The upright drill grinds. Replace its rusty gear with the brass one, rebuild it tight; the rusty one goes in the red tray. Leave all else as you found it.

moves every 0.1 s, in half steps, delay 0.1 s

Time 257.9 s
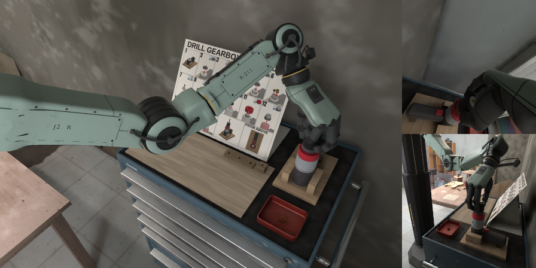C542 R566634386500600500549500413034t520529648i531582650m508583650r487552568e476595369

R500500500502544501500t502518496i499491498m500491497
R500500500500538500500t500507499i500497499m500497499
R500500500500532500500t500499500i500501500m500501500
R500500500500522500500
Rt501499500
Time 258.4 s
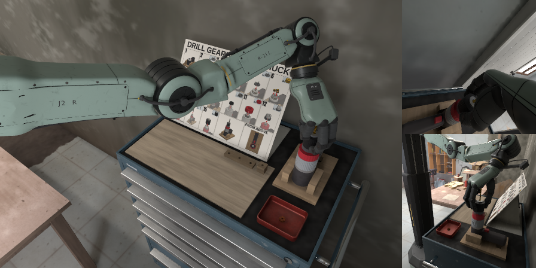C542 R566634386500600500515500401037t519528648i531583650m508584650r487552568e483577373

Ri500501500m500501500
Rt501498500i500503500m500503500
Rt500496500i500505500m500505500
Ri500504500m500503500
Rt500498500m500502500r500498504
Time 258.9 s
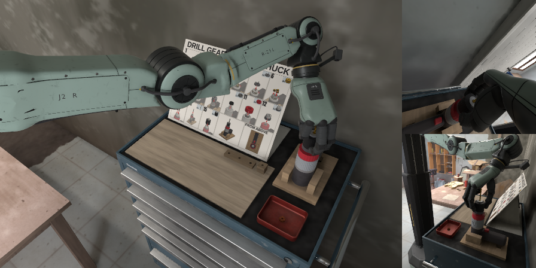C542 R566634386500600500513500401044t520524648i531587650m508588650r487552568e483576373

R500500500500492500500r500499506
R500500500500480500500r500499506
R498500499500470500500r500499507
R498498499500462500500t499500500i500501500
R498500499500458500500r500498505
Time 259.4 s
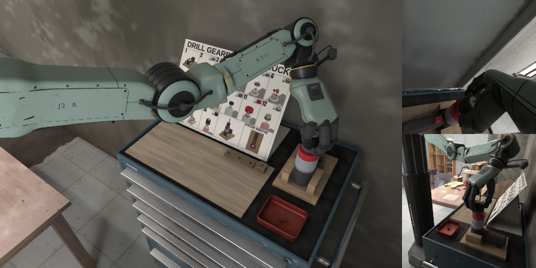C542 R566634386500600500530500405047t520523648i531588650m508589650r487550576e478590370

R498500499500456500500
R500502500500448500500
R500502500500438500500
R500500500500432500500
R500500500501428498500
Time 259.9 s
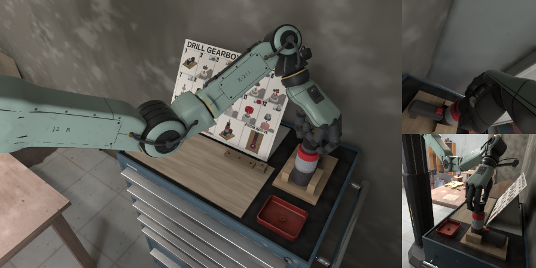C542 R566634386500600500573500432047t519523648i531589650m508589650r487548580e470608363

R498500499501422498500
R498502499500420500500
R500500500502420501500
R500500500502422501500
R501500498502422501500
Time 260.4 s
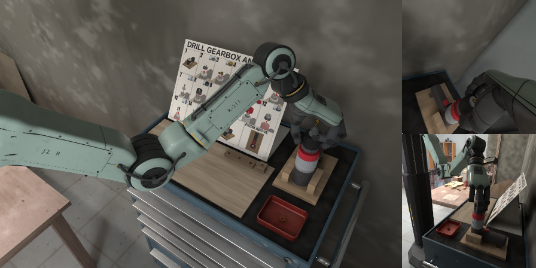C542 R566634386500600499600500500047t519523648i531589650m508589650r487548580e466617351

R501502498502422501500
R502502501503422502500
R502500501503422502500
R501500498502422501500
R500500500502422501500
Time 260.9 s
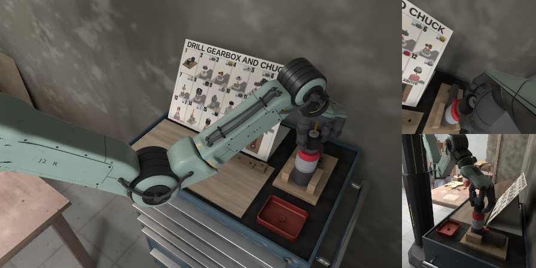C542 R566634386500600499573500569047t519523648i531589650m508589650r487548580e473613342

R500500500503426502500
R500498500503428502500
R500498500501434503500
R500498500501446503500
R500498500502454501500
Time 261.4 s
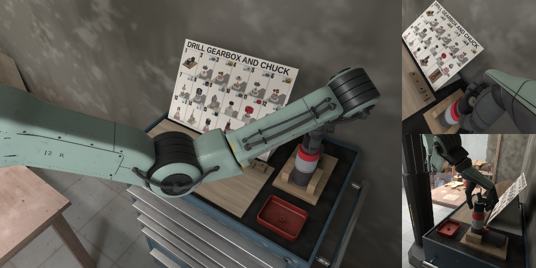C542 R566634386500600500514500599047t519523648i531589650m508589650r487548580e486596340

R500500500500456500500
R500498500500460500500t500503500i500497500m500497500
R500498500499466502500t500507500i500493500m500493500
R498498499499474502500t500510500i500490500m500494500
R497498501500488500500t500504500i499496500m500495500
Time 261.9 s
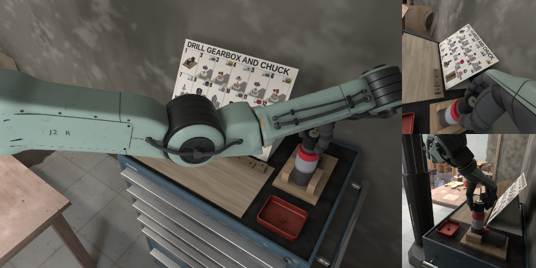C542 R566634386500600500476500597039t519527649i531585650m508585650r487548580e495577341

Rt500501500i499500500m500499500
R499500502500502500500t501515496i499494498m500493497r500500498
R500500500500504500500t503528492i499487497m500487495r500500496
Rt504536488i498483495m499484493
R500498500500506500500t503534489m499484494r500500496
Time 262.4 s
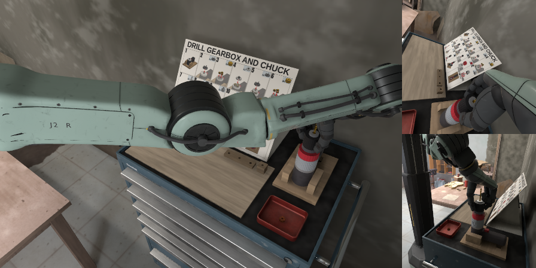C542 R566634386500600500475500597034t520529648i531582650m508583649r487548577e494578341

R499498502500518500500t503535489i498483496m499483494r500500497
R499498502500530500500r500500497
R500498500500538500500r500501497
R500500500500544500500t504534489i498485495r500501497
R499500502501546498500t504531490i498486496m499485495r500501497
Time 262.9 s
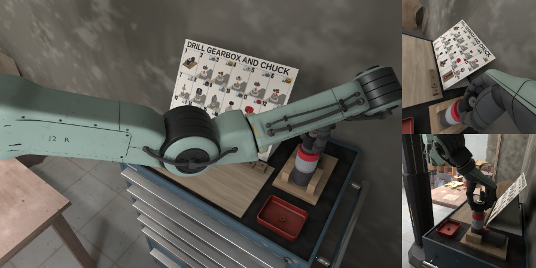C542 R566634386500600500499500600034t519529649i532581650m508583650r487549572e487594340

R499500502501550498500t503528491i498487496m500486495r500501497
R500500500500560500500t503527492i498488497
R500500500500570500500m500487495r500501498
R499500502500574500500r500502499
R499500502500576500500
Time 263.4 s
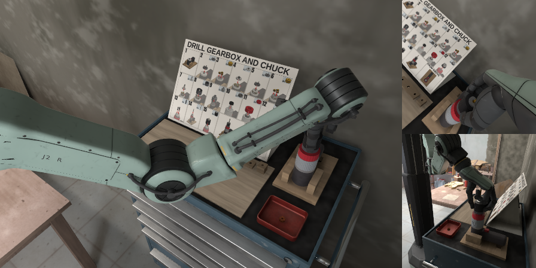C542 R566634386500600501554500584034t519529649i532581650m509583650r487550568e475611341

R500500500498578499500
R500500500497578501500
R500500500497578501500
R500500500498576499500
R500500500498576499500
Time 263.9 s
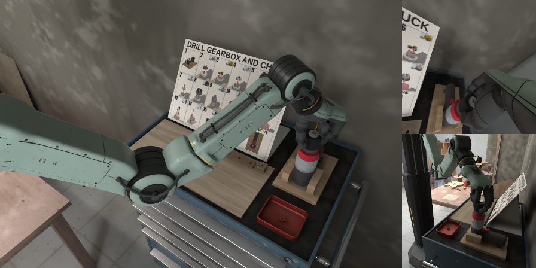C542 R566634386500600501597500525034t519529648i532582650m508583650r487552568e466618349

R500500500499578502500
R500500500499580502500
R500500500497580501500
R500500500497580501500
R500498500497576501500t504527492m499486495
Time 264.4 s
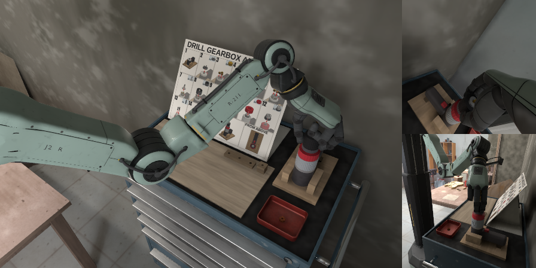C542 R566634386500600501587500451034t519529648i532581650m508583650r487552568e468610361

R500498500499570502500
R498498499499564502500
R498498499500556500500
R499498497500548500500t509526492
R498498499499546502500
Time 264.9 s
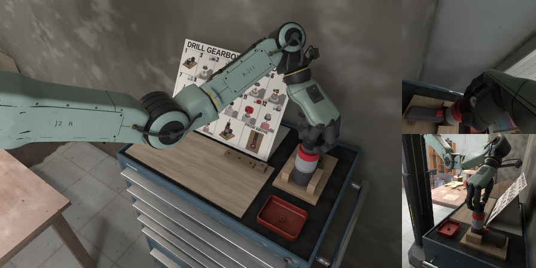C542 R566634386501600500544500410033t514530648i532580650m508583650r487552568e477593369

R497498498499542502500t512525493
R498498499502536501500t515524494i496489497
R497498498502528501500t517524494
R495498497502516501500t518523494i496490497
Rt519523494i496491497m499486495
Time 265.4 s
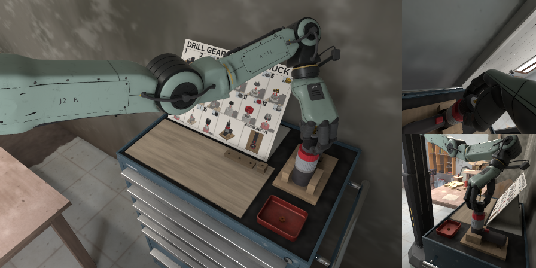C542 R567634386500600500515500401032t510531647i533579650m509583650r487552568e483577372

Rt520523494
hold
R498498499500500500500
hold
Rt518523494m499488496
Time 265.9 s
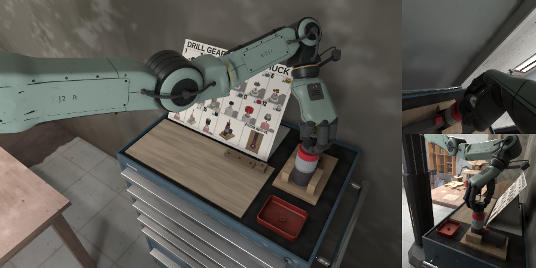C542 R566634386500600499517499401033t514530648i531582650m508582649r487552568e483578372

hold
hold
R502498501t513519496i498490498m499490497
R500498500501504498500t506507499i499496499m500496499
R500498500502508501500t500499500i500501500m500501500
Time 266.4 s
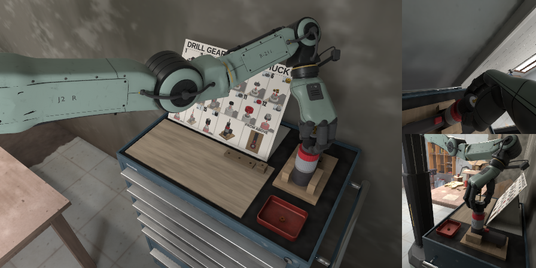C542 R566634386501600499516499401034t514529648i531582650m508582650r487552568e482579372

hold
Rt501499500i500501500m500501500
Ri500501500m500501500
Rt501498500i500502500m500502500
Rt502494500i500506500m500507500r500499503
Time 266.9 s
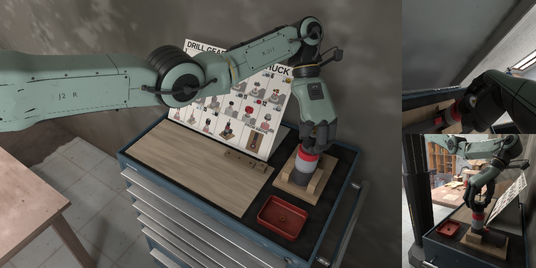C542 R566634386500600500513500401039t514527648i531584650m508585650r487552568e483575373

Rt504490500i500509500m500509500r500497507
Rt504491500i500509500m500508500r500497508
Rt503495500r500498507
Rr500499505
Rt501500501
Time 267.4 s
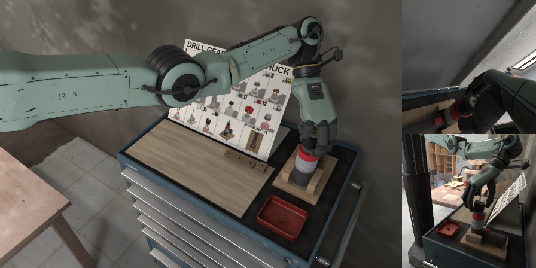C542 R566634386500600500513500401059t518517648i531595650m508595650r487548577e484575373

Rr500500502
hold
hold
R500496500500496500500
R500490500500490500500
R499482502500484500500
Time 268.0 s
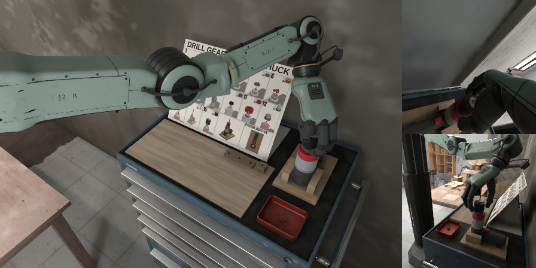C542 R566633386500600500516500401058t519517649i531595650m508595650r487548579e483578372

R497476501500478500500
R498468499500470500500
R498464499500466500500
R498460499498464499500
R500460500498464499500
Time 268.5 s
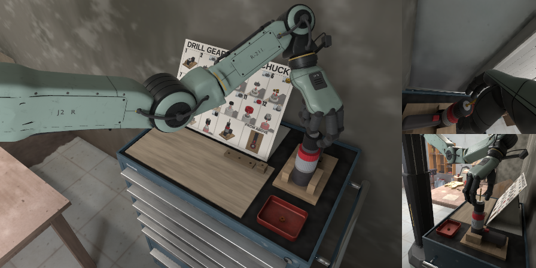C542 R566624386500600500544500410058t519517649i531595650m508595650r487548579e478591370

R500462500500464500500
R501462498500464500500
R501462498500464500500
R498462499500464500500
R494466499500464500500
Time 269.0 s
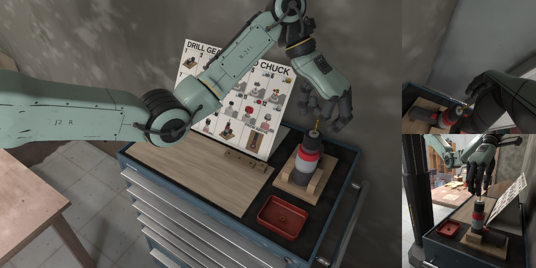C542 R566613386500600500572500431058t519517649i531595650m508595650r487548579e475598367

R488470500500462500500t501499500i499502500m500502500
R484474500500464500500t501495500i499505500m500505500
R479480497500464500500t500494500i500506500m500506500
R474486496502464501500i500504500
R467492496502464501500
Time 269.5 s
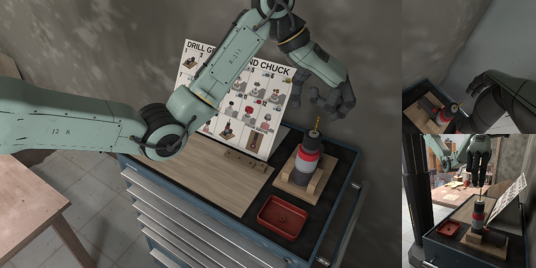C542 R561607385500600500592500460069t519512649i531600650m508600650r487548579e473605362

R463494496500464500500
R461496495499464502500
R461498495501464503500
R461498495502464501500
R461498495502464501500
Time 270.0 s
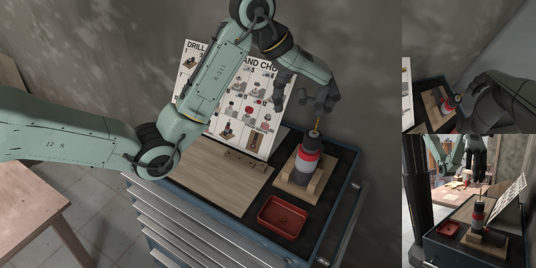C542 R550606384501600500600499495070t519511649i531600650m508601650r487548579e468613356

R461496495499464502500
R461496495499464502500
R460498497502464501500
R460498497503466499500
R462498493503466495500
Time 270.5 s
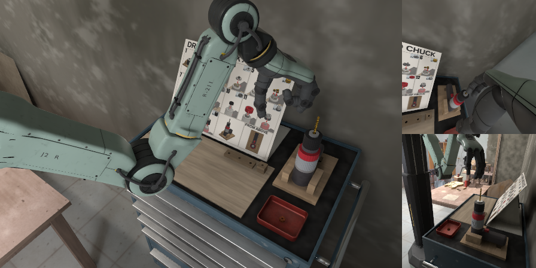C542 R539605383502600500596498529070t519511649i531600650m508601650r487548579e465618350

R468498495504470493500
R472498497503476495500
R480498498501484498500
R490500501500490500500
R497500501
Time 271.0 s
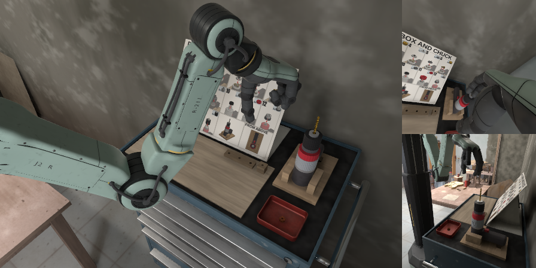C542 R533604382507600503587493548070t519511649i531600650m508601650r487548579e462622346

R498500499
hold
hold
hold
hold
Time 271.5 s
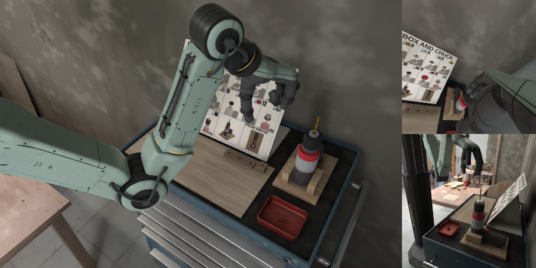C542 R532604382507600503587493548070t519511649i531600650m508601650r487548579e462622346

hold
hold
R500500500
hold
hold
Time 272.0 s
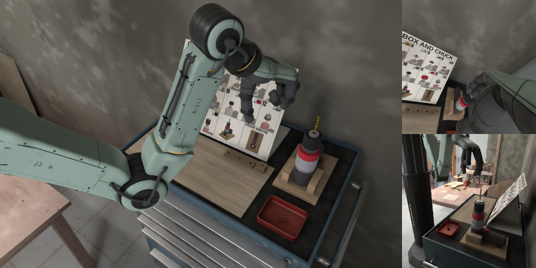C542 R532604382506600503587493548070t519511649i531600650m508601650r487548579e462622346

done
